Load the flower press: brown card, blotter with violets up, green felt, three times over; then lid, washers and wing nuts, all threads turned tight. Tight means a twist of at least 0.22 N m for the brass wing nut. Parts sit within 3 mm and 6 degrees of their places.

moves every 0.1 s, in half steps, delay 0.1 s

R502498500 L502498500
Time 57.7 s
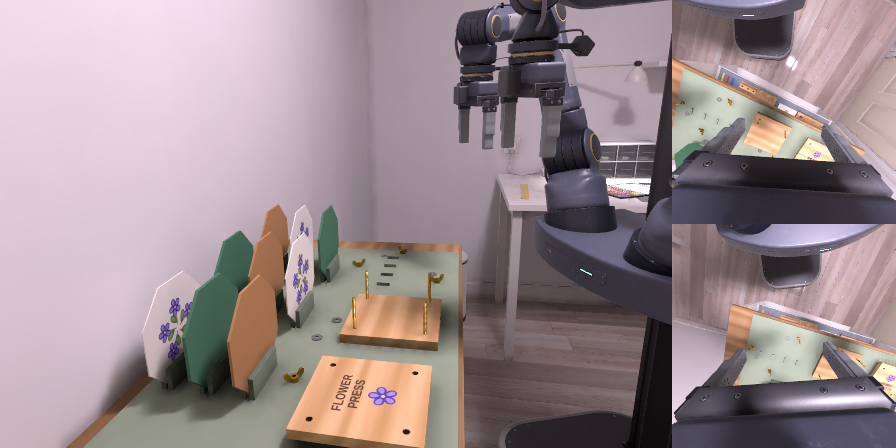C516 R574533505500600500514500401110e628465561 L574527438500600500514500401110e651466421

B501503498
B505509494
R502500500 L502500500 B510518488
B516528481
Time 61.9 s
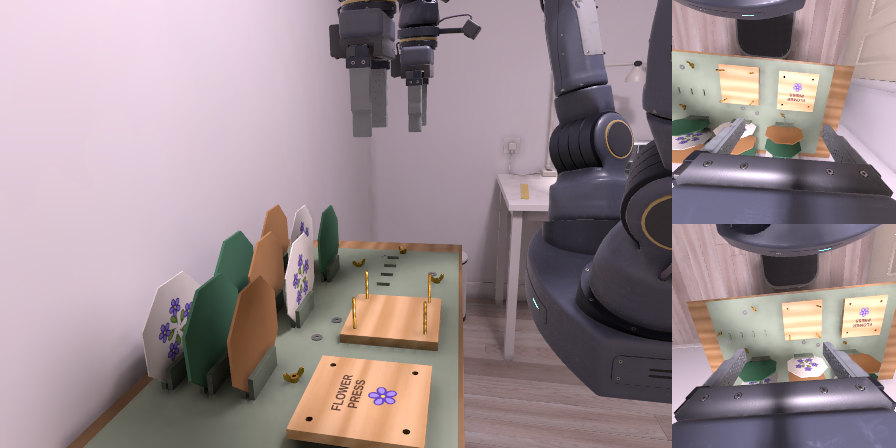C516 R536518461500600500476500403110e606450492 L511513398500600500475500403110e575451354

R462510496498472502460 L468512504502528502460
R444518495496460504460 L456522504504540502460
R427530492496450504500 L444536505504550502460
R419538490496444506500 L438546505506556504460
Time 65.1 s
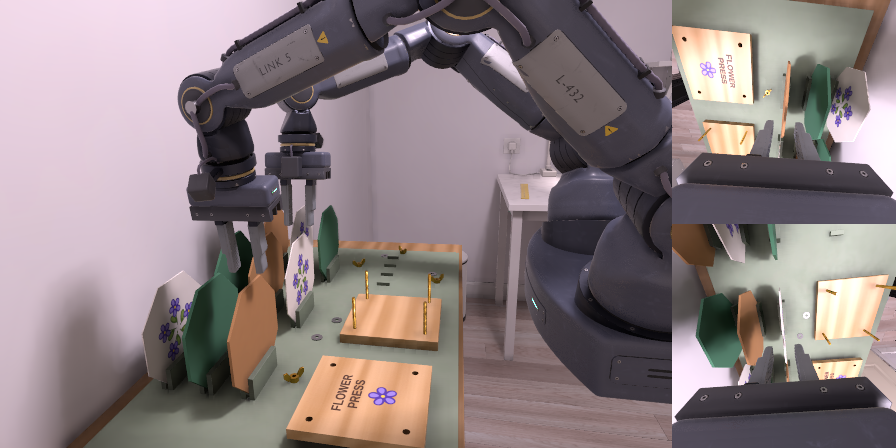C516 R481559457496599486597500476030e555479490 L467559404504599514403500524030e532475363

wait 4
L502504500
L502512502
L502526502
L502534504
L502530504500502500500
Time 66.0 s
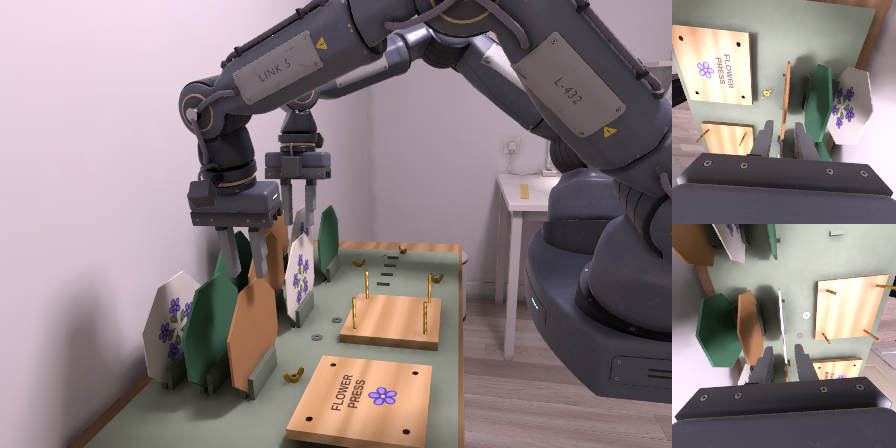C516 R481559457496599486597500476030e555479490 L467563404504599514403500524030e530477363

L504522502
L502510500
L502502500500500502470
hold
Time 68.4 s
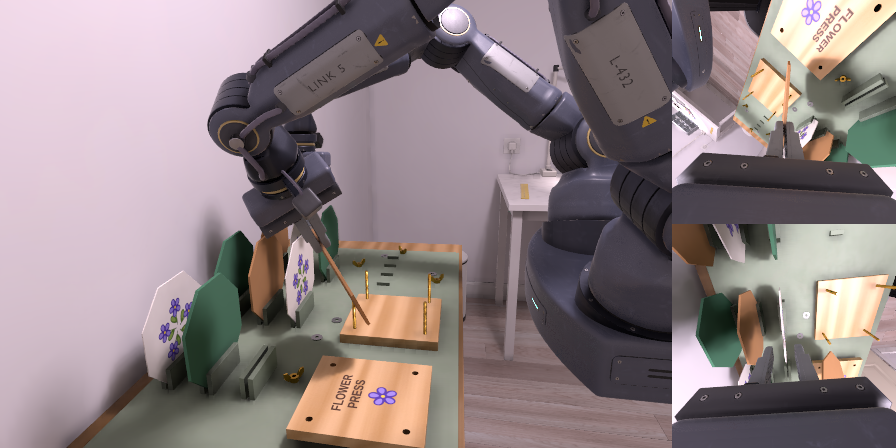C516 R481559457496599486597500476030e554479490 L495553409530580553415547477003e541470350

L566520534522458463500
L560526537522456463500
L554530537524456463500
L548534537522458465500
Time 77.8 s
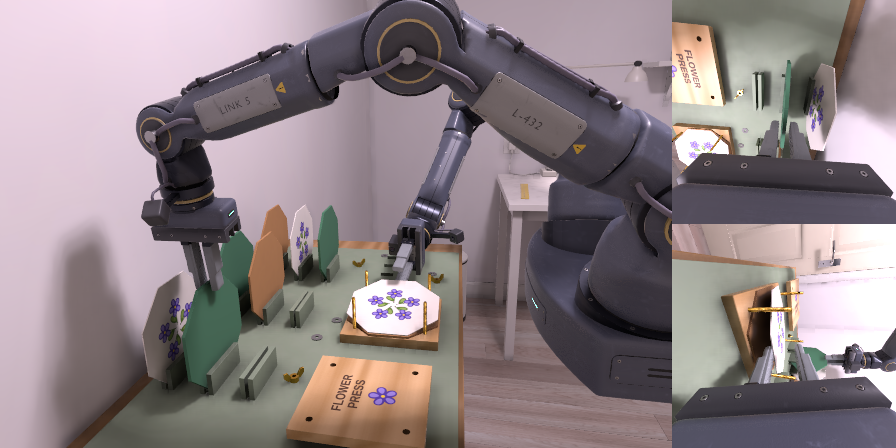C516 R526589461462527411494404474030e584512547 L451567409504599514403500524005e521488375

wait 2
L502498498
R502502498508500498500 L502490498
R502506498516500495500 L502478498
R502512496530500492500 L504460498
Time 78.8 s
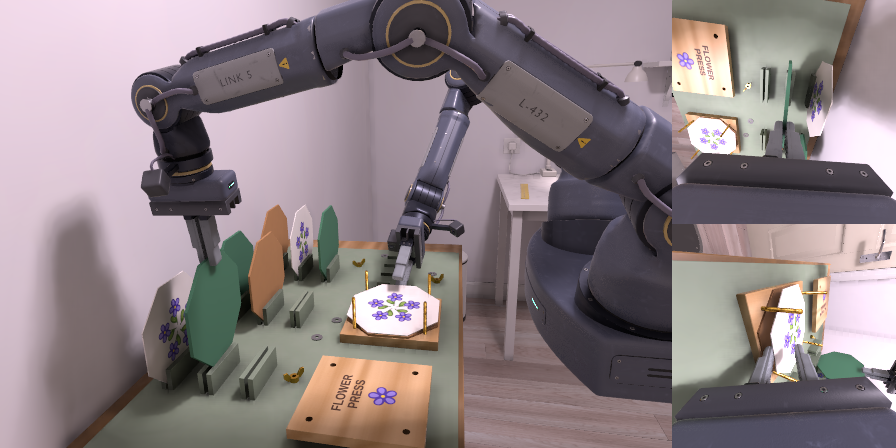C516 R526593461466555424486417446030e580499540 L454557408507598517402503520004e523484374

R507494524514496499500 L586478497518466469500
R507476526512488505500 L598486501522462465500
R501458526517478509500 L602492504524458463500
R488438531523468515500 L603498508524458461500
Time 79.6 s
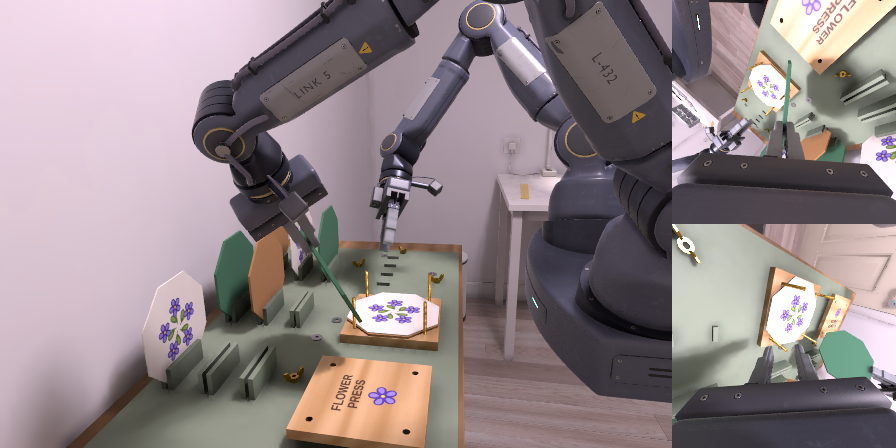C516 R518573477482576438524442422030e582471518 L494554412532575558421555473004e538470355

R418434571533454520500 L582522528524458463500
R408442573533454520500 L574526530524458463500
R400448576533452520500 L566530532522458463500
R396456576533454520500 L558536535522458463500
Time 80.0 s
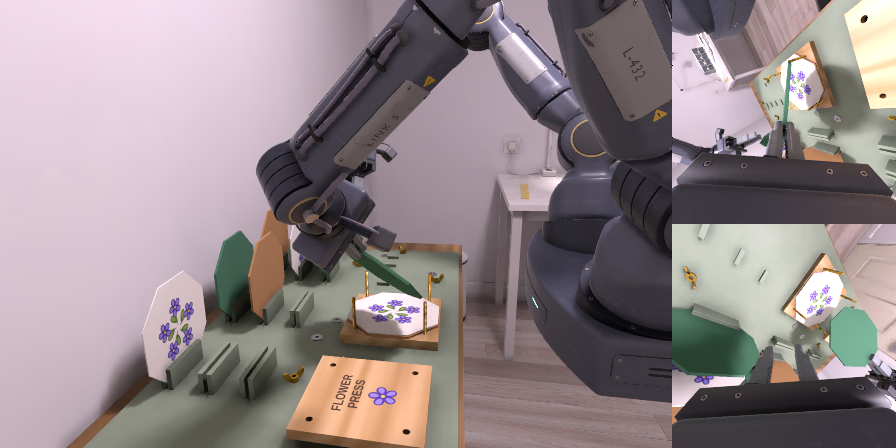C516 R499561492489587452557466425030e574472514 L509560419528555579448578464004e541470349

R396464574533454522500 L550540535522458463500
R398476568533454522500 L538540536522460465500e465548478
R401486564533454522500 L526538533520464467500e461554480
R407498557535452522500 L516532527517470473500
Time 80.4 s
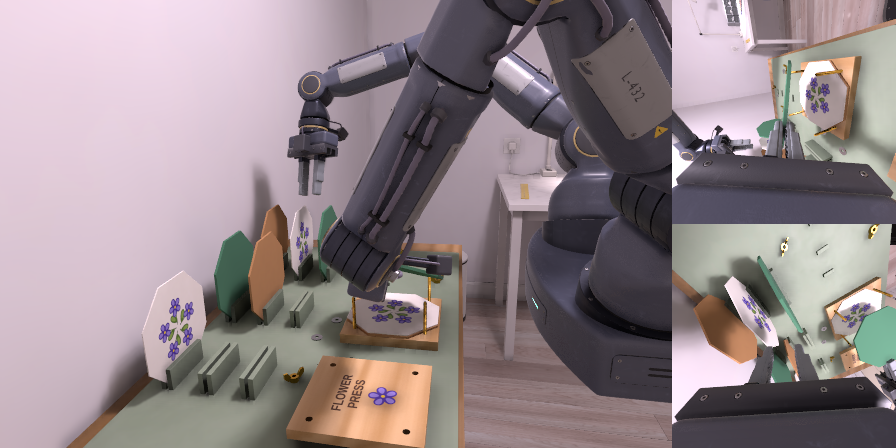C516 R478555507489595470583492444030e560483510 L517569426515536592481592467004e534479344

R418508547533456520500 L509522518511480481500
R436516534529460518500 L507512510507488490500
R455520523523468515500
R477516511515480511500
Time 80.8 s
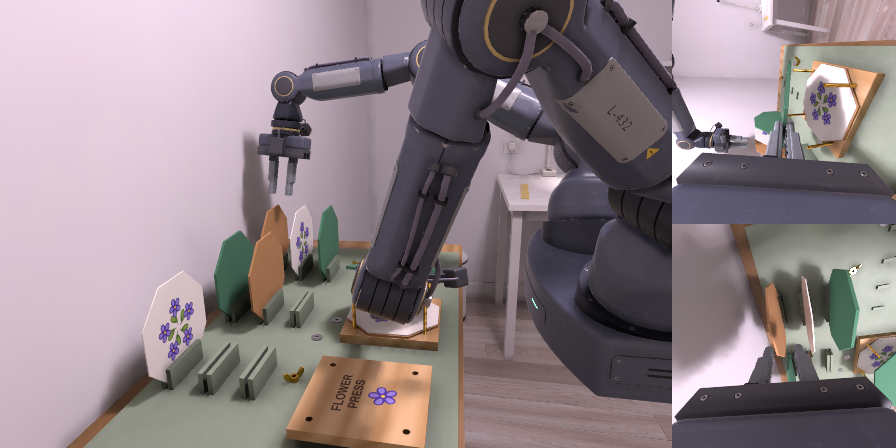C516 R464558514484598487595512470030e550494506 L518572429508530595493595471004e531485341

R488510505508488508500
hold
R500500500
hold
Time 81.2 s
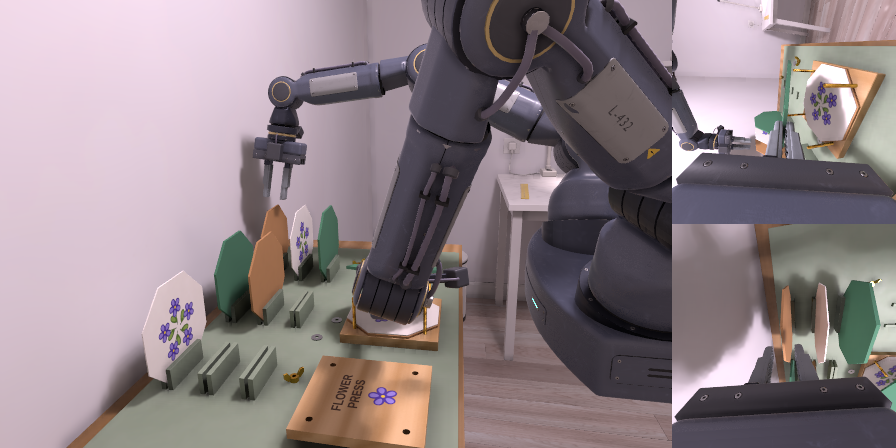C516 R462559515481598489596516476030e550494505 L518572428509530595493595471004e531485341

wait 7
R504498502
hold
hold
hold
hold
hold
hold
R502506498 L502506500
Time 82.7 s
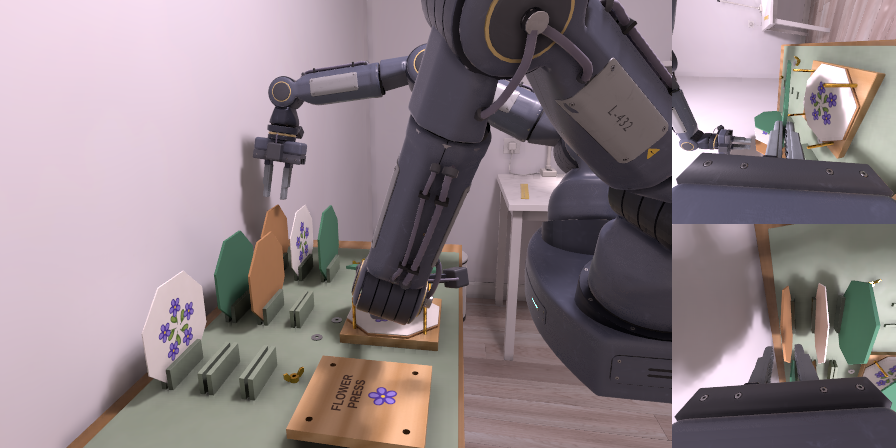C516 R462559515481598489596516476030e550494506 L518572428509530595493595471004e531485341

R500514496 L500514502
R498526496 L500528502
R496532496 L502540504
R498530496 L502548504502500500500
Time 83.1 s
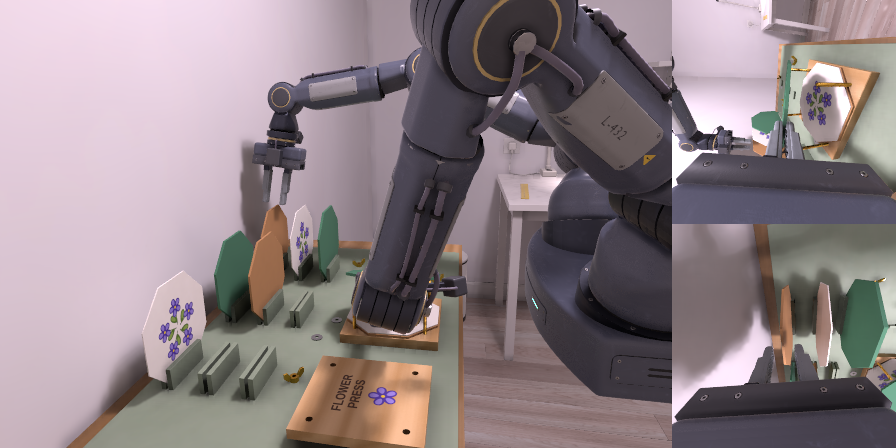C516 R462563515482598489596515476030e549495505 L518576429509530595493595471004e529488341

R500520496 L502548504
R500510498 L500540502
L502528502
L502514500
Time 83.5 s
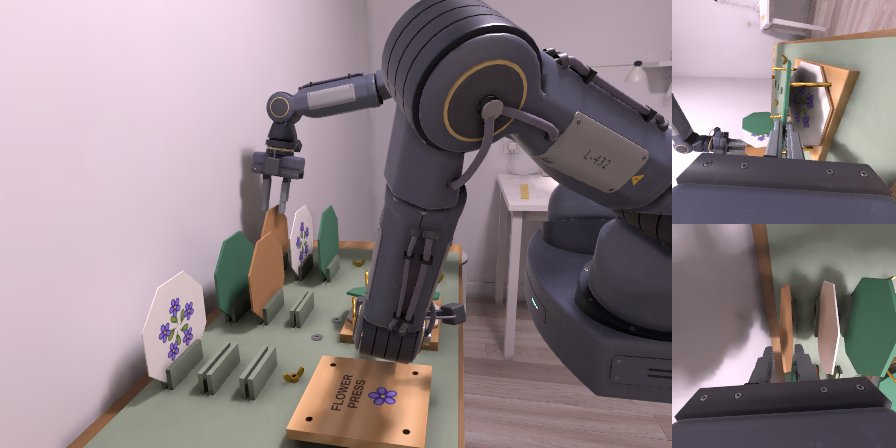C516 R461567514482598489596515476030e548498505 L518585429509529595493596472004e524497341

R504498500500500500470 L502506500500500500526
hold
hold
hold
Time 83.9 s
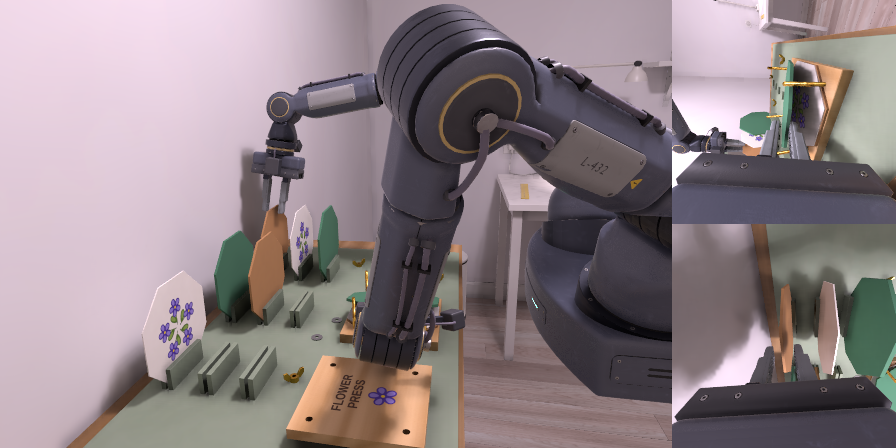C516 R461567514482598489596515476021e548498505 L518587429509529595493596472021e523500341

hold
hold
L502498500498500500500
R500490500 L502502500492500502500
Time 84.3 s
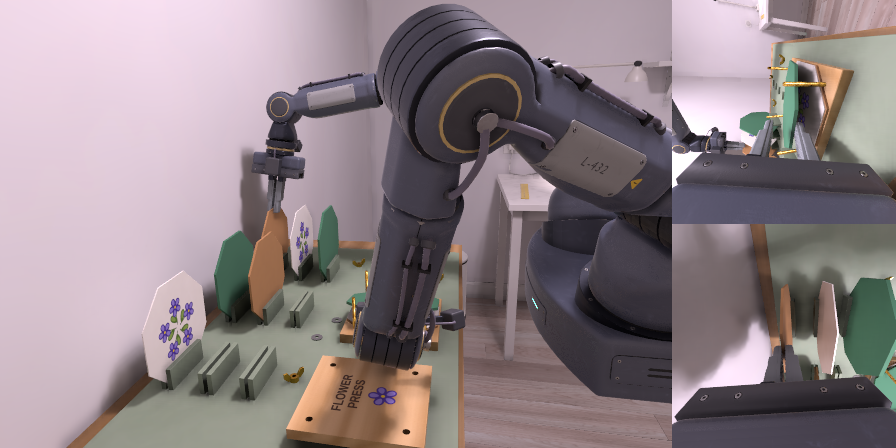C516 R461567514482598489596515476004e548498505 L518587429509529595493596471030e523499341

R502478500 L502510502484500505500
R502456500 L502518502470500508500
R504438500 L502524500461500510500
R512420497 L502522494461500510500
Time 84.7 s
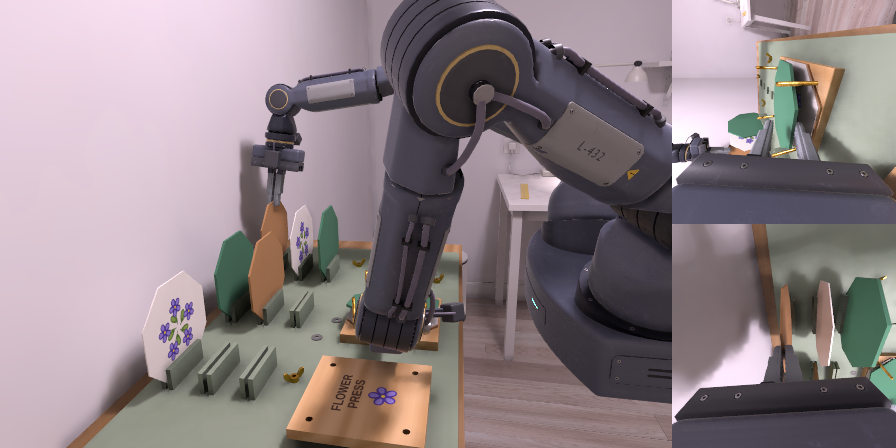C516 R462560514483598489596514476004e549496504 L518590430507547588488588454030e524492345

R522404495 L499516488468500508500
R534390492 L497504480480502507500
R543386490 L495490474488506507500
R551396487496504498500 L490472472491516511500
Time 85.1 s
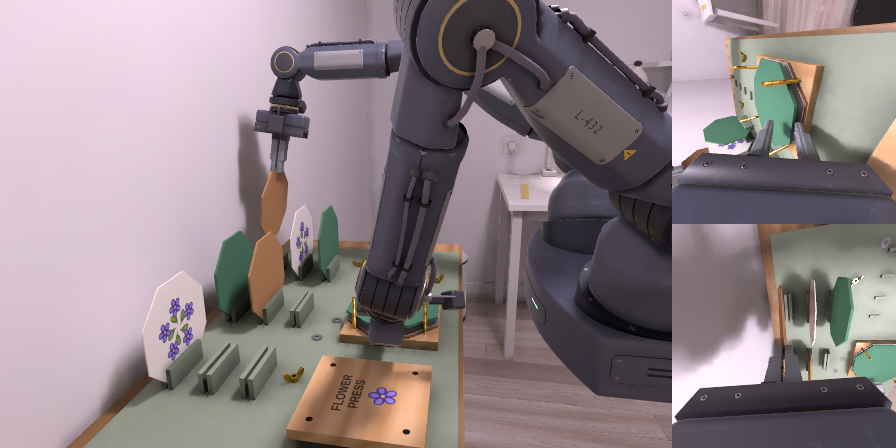C516 R467539513481598490596516476003e555484504 L517592426505561579483579441030e527485349

R557408485490508495500 L485452477489526519500
R569438478481514489500 L469434478485536525500
R579466472475522483500 L453424477482542529500
R588490465467530480500 L430422474482546531500
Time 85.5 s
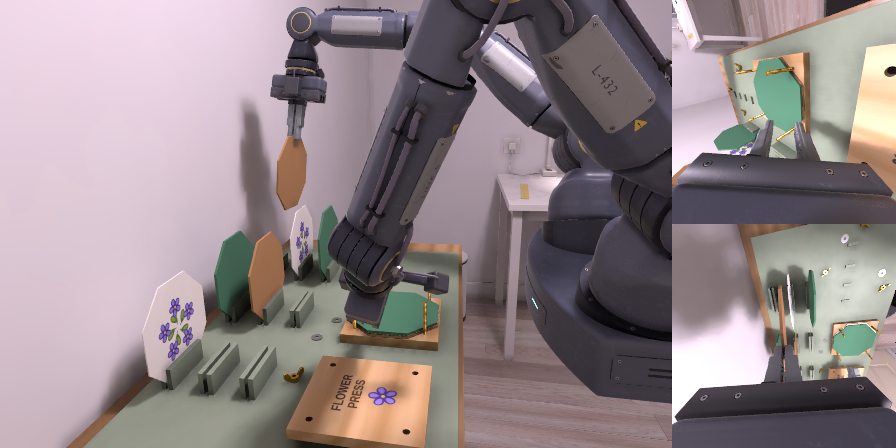C516 R478525509485597482594509468003e563476504 L512582422511568572461570440030e534475354

R598502457461536476500 L414422473480548533500
R597514451459536474500e565464520 L400430473480546533500
R591522447457536474500e561470517 L393436478480546533500
R585532443457538474500 L383446478480546533500
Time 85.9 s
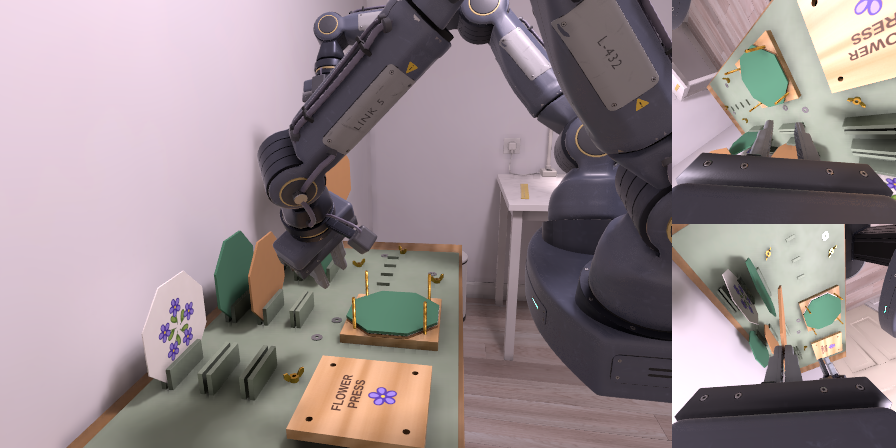C516 R497526500493591459583482447003e577467509 L493566416515581557428549450030e540467362

R583540441457538474500 L377452479480548535500e460532544
R575548440459538474500 L375460481480548535500
R569554440459538474500 L375468485480548535500
R561558441459536474500 L381480489482546533500
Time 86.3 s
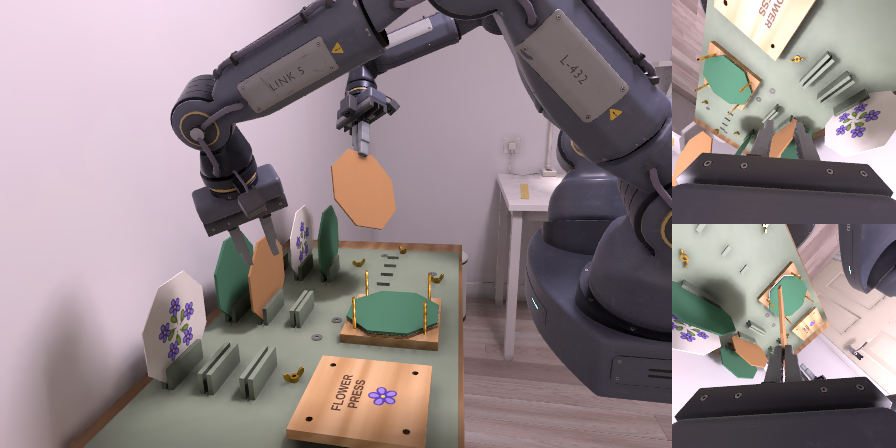C516 R513535488493576435560451437003e588463512 L467557412511591539406522475030e533472370

R553562441459536474500 L389492490482546533500
R547570441457538474500 L397502494482546535500
R539574444459538476500 L414512497482544533500
R531578446459538476500 L436518500486536529500
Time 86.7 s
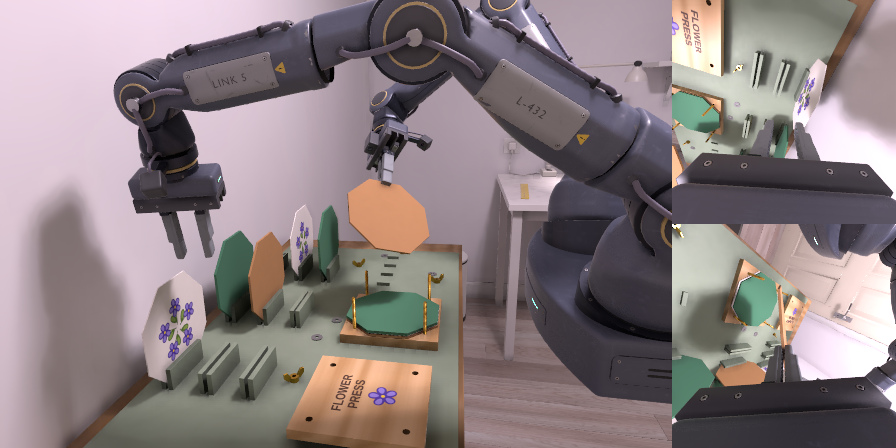C516 R524551474484552416529421446003e590466518 L443556411498597523401496510030e520489380

R523580449459536476500 L458520500489528523500
R516580455461534476500 L478514501495518514500
R506576462465532478500 L490506501498508506500
R502562470471528482500
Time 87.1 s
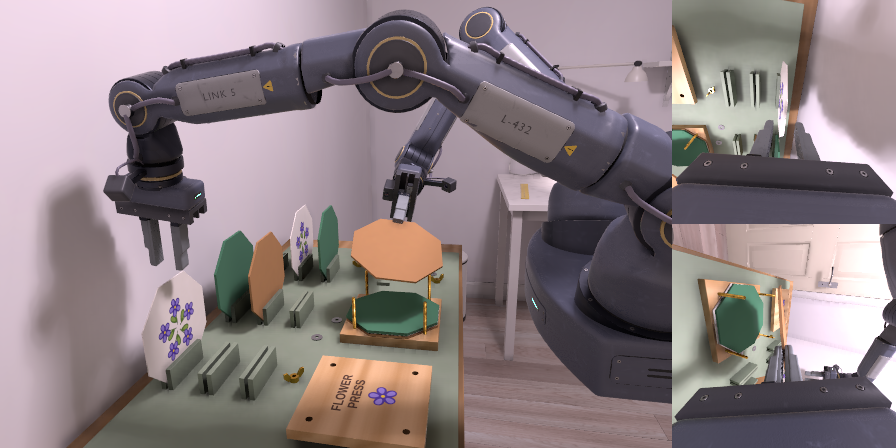C516 R527566465471533410506407464003e584476526 L437559411491598518404486524030e519493382

R499544480479520487500
R499522490490510493500
R500508496496504498500
hold
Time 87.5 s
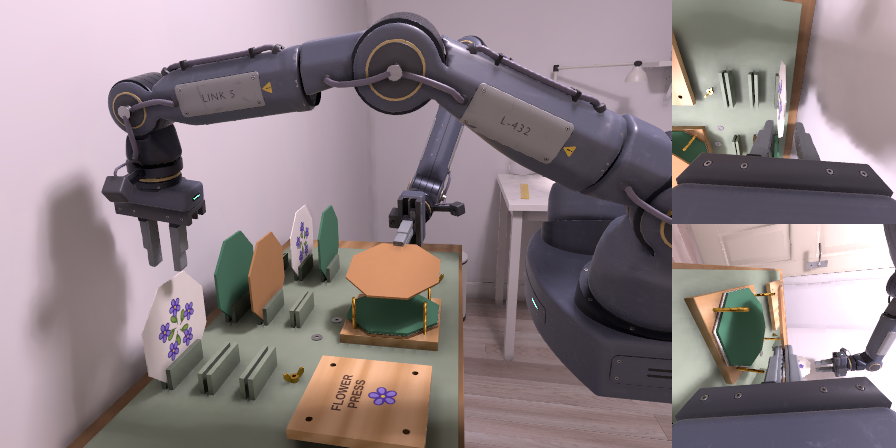C516 R527574462462524411494403476003e578489534 L436559411491598518404486524030e518493382

R502500498500500500500
hold
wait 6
R502506500 L502506500
R502514500 L502514502
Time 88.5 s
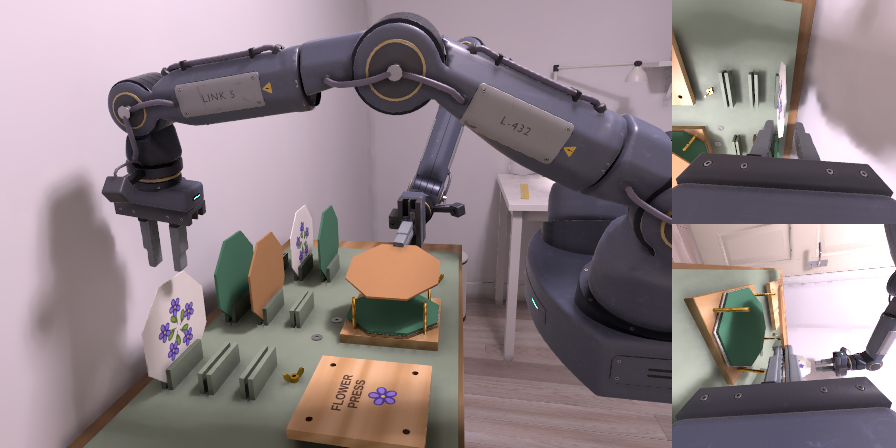C516 R526574462462524411494403477003e578490534 L436559411491598518404486524030e518494382

R500528498 L502526504
R500540498 L500532506
R502546498e472542506 L500530504
R502546498502498500500e474540503 L500522502
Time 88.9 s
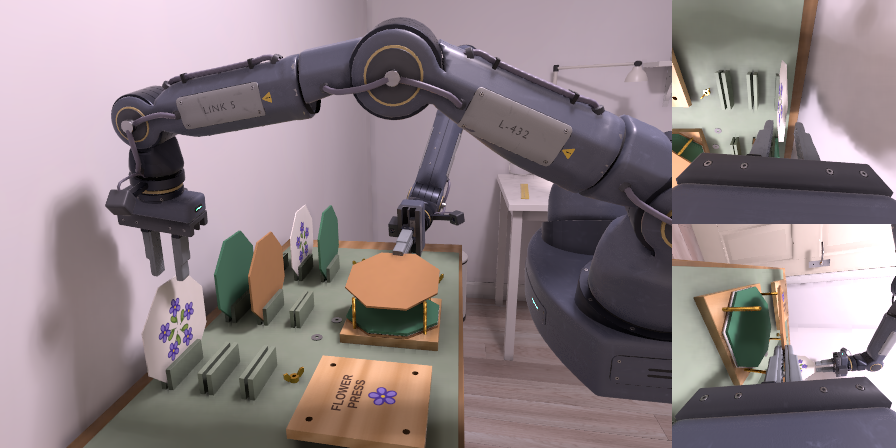C516 R526581462462524411494403477003e574497536 L436565412491598518404486524030e517496383

R502534496e482532503 L502510500
R502522498e490522503
R502510498
R502502498500500500527 L502498500498500502470
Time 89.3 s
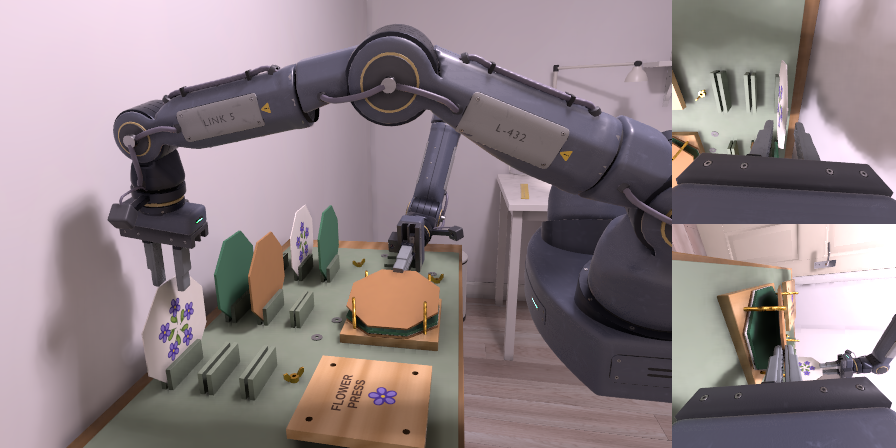C516 R526588462463525411494403476003e572502536 L436567412491598518404486524030e517496383

hold
L504498500500500500500
L504498498
hold
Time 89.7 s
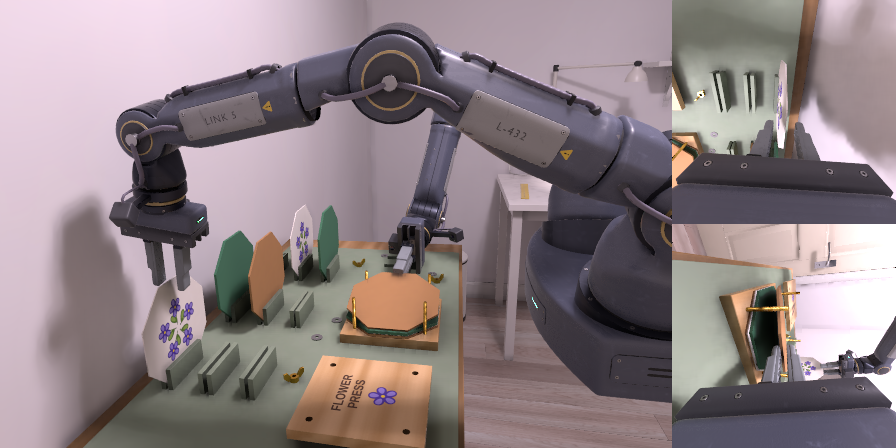C516 R526588461463524410494403476023e572502536 L436567413490598518404486524026e517496383

hold
hold
hold
L500498500
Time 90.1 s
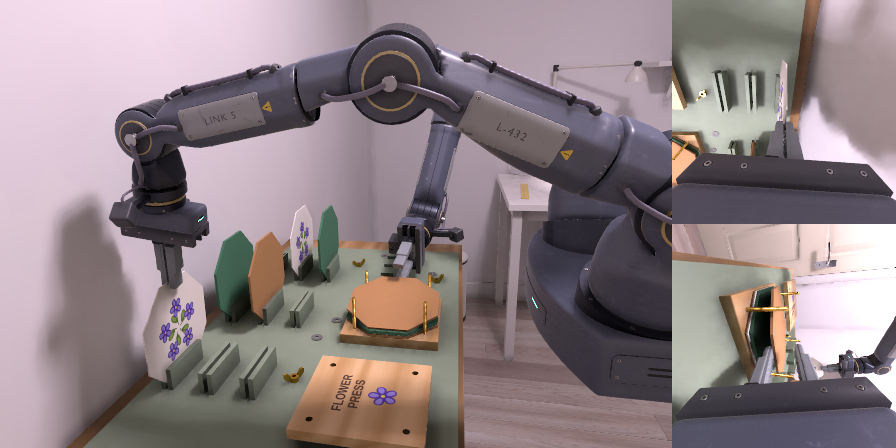C516 R526588461463525410494403476030e572502536 L436567412491598518404487524002e517496383

R500502498508500498500 L500490500
R500506498518500495500 L500478500
R502508496530500492500 L502458498
R502512496539500490500 L506444498502498500500
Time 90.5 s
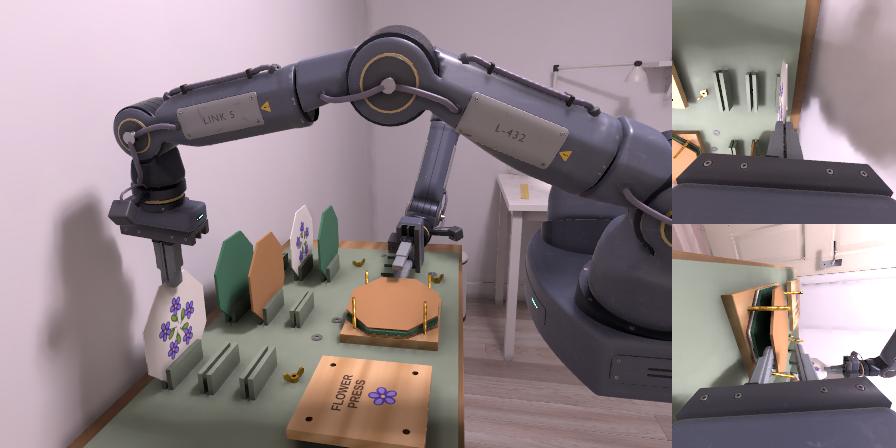C516 R526589461464533413492406468030e572497533 L436565412492598518404487524002e517495383

R502514498543500490500 L516442497506492494500
R502512502540500492500 L528450498511484485500
R505506512528500494500 L552460497517476475500
R507496520518498497500 L572468496520468467500
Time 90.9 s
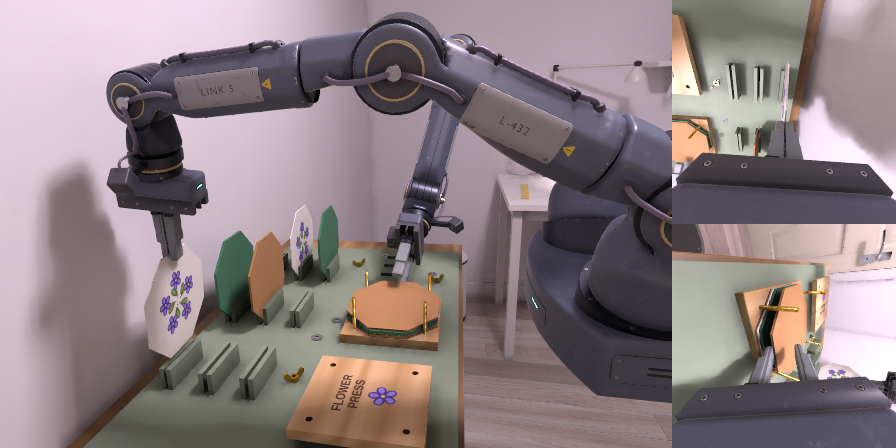C516 R526591461466556424486417446030e571487527 L439555412496598521402492518001e518493382

R509480526512490503500 L592476499524464463500
R507462524512480507500 L604482502526462461500
R502442528519468511500 L610490506526462459500e542444454
R494426536525458515500 L615496508526462457500
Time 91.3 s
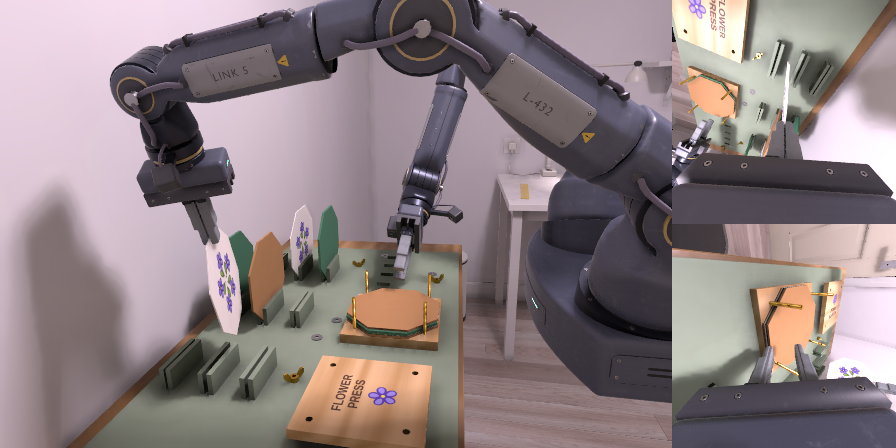C516 R527586466472564429494425435030e575476519 L459550412514591540402519491001e527479371

R485418547529452516500 L617504510526462457500
R477422551529450516500 L617510512524464459500
R467428558529450518500 L615518516524464459500
R461434562529450518500 L613524520526462459500
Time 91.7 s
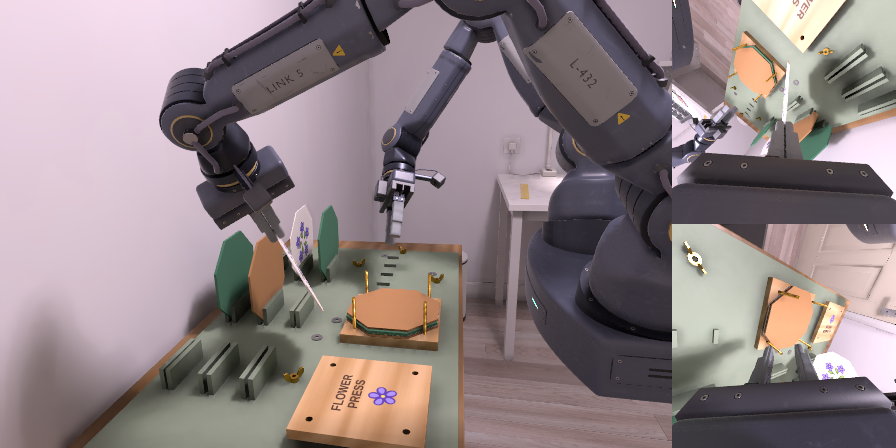C516 R524572475485574435522438425030e581466511 L479550414525578558415546475001e534472363

R455442565529450518500 L605530522526462459500
R449448565529448518500 L601536522526462459500
R445458563529450516500 L591542523524462459500
R443466561531450518500 L582546526524462459500e485522477
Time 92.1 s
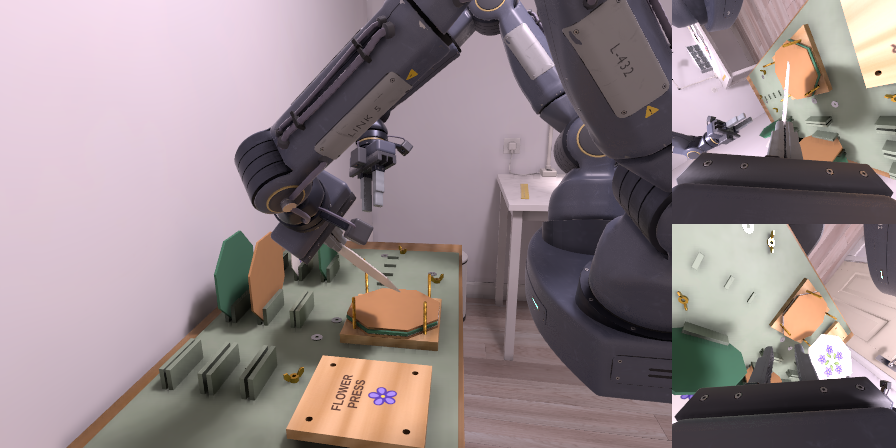C516 R513558490497587450560462430030e579465507 L504558419526555580446576465001e540470353

R445480557529450518500 L566550528524464461500
R443490555529450518500 L554554529524464461500
R445504547529452518500 L535548526522468465500
R448512537529454518500e463520484 L521540521518474471500
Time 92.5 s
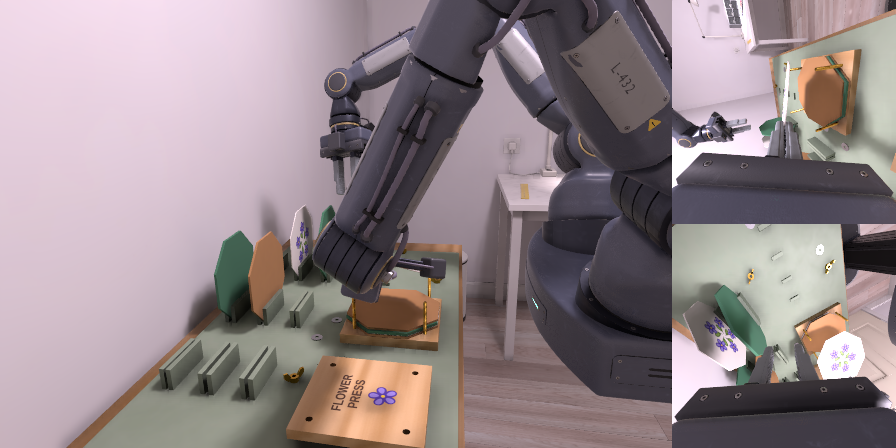C516 R503555501500594467583481447030e573468506 L515567424517537591475591468001e534476349

R459518526525460515500e469518484 L511528515511482481500
R471518518519470511500e477514489 L504514508506490492500
R485512511510482507500e486508495 L504504504
R494506504504490504500
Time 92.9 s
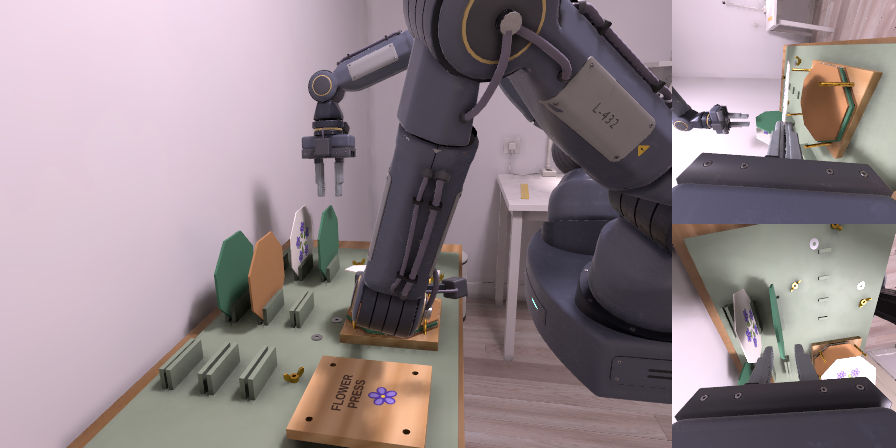C516 R493558507497599484596499474030e567472503 L518574428508526596493597475001e528486346

L502500500
hold
hold
hold
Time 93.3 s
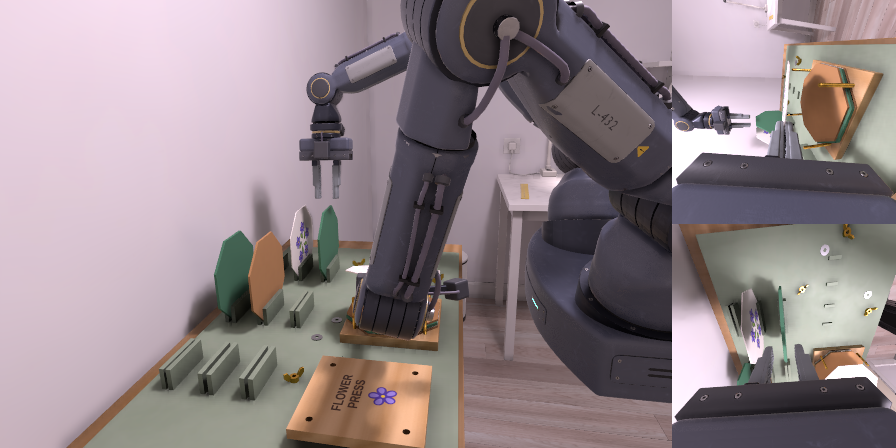C516 R493559508497599485597500476030e566472503 L518574428508526596493597475001e528486346

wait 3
R502506498 L502504500
R502514498 L502514502
R502526496 L502528502500500498500
R500532494 L500540504
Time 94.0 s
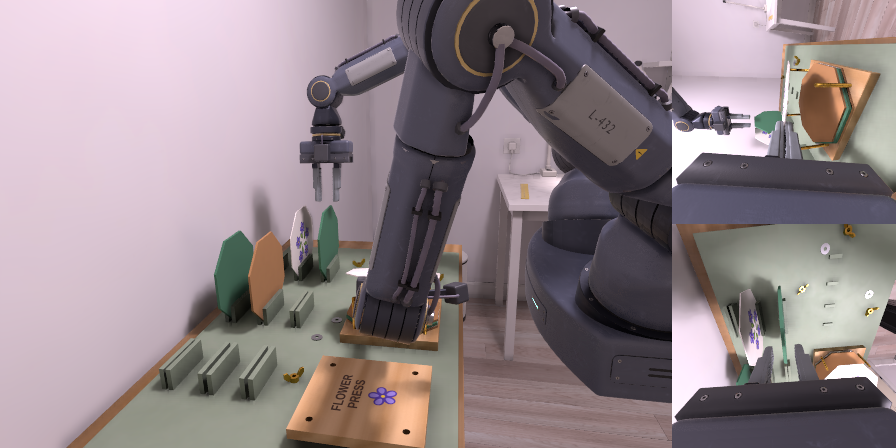C516 R493561507497599485597499476030e566472503 L518576428508526596493597475001e527487346

R502532494 L500546504
R502522496 L502542502
R502510498 L502530502
R502504500500500502470 L502518502500500502529
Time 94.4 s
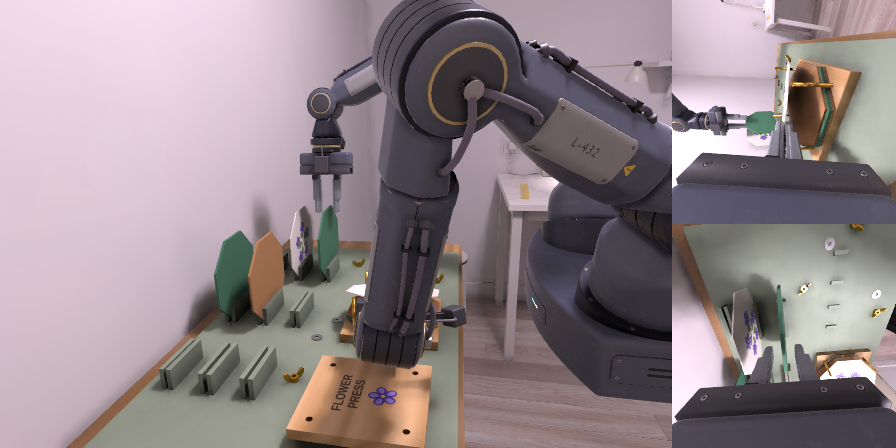C516 R493567506497599485597499476030e564474503 L518585429509525596494597475001e521497346

R502500500
hold
hold
hold
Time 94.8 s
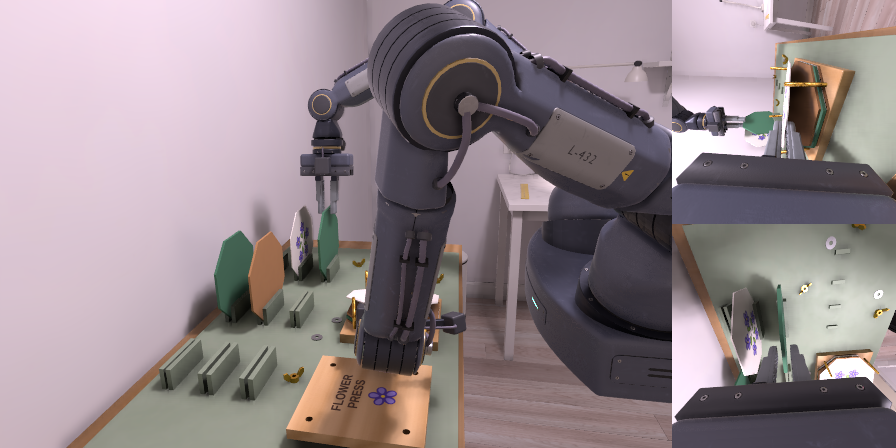C516 R493567506496599485597500476010e564474503 L518586429508525596493597475013e521498346

hold
R502496500 L502500500498500500500
R502490500 L502502500492500500500
R502478500 L502506502482500503500
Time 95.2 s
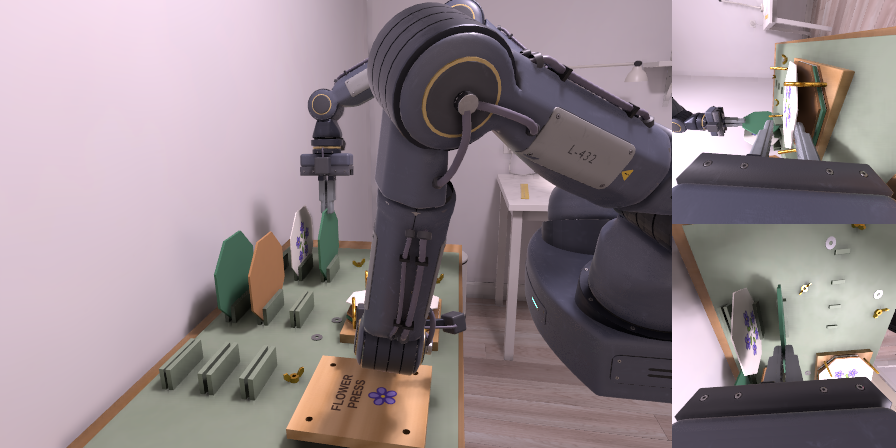C516 R492567506496599485597500476004e564474503 L518587429508528596493596473030e521497346

R504460500 L504510502470500508500
R506448500498502498500 L504514502461500510500
R516450495492510494500 L502514500459500510500
R525458489483516489500 L500512496461500510500
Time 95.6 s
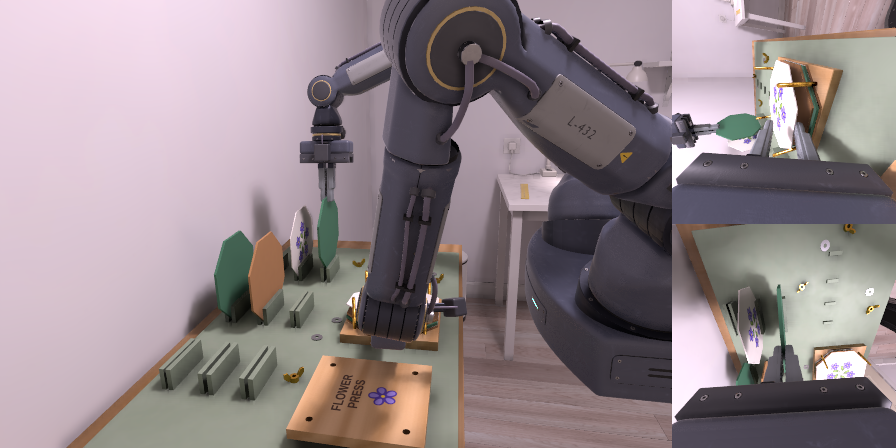C516 R494558506497599483596498473004e567471503 L518589429506551586488586450030e525486353

R541470480475526483500 L499506484474502507500e520460531
R550480471469534480500 L497496476486504507500
R560488463463538478500 L495478476492512508500
R562494457461540476500 L493458482491522513500
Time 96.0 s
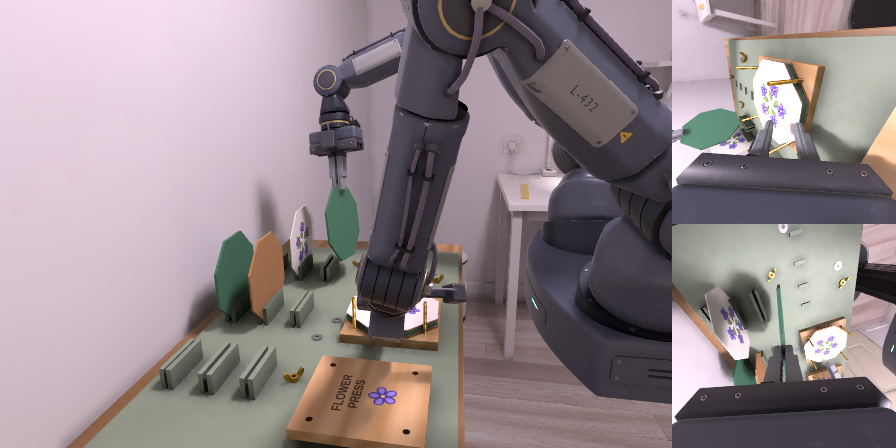C516 R501554501503594466589482457004e571470505 L517590426505562579483578440030e528481356

R559502453461540476500 L486438495487534519500
R557508449461540476500 L474426505485542525500
R555512445461540476500 L461420520484548529500
R551516445461540476500 L450424531482550529500
